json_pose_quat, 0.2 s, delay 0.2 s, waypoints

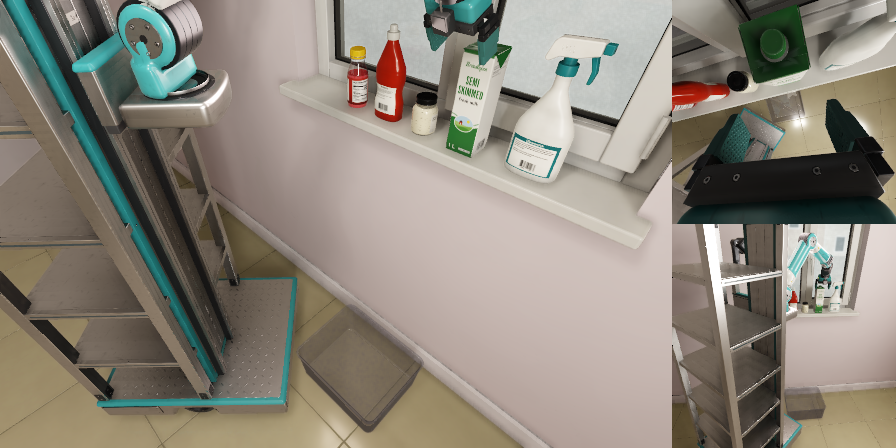R 760 -104 1224, 34 29 -89, 65 -76 0, 94. Camera 540 -821 1452, -2 74 -67, 100 0 -3
{"arm": {"position": [0.760, -0.104, 1.224], "rotation": [0.079, -0.914, -0.335, -0.215], "gripper": 0.094}}

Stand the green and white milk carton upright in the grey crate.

{"arm": {"position": [0.781, -0.097, 1.218], "rotation": [0.099, -0.894, -0.365, -0.240]}}
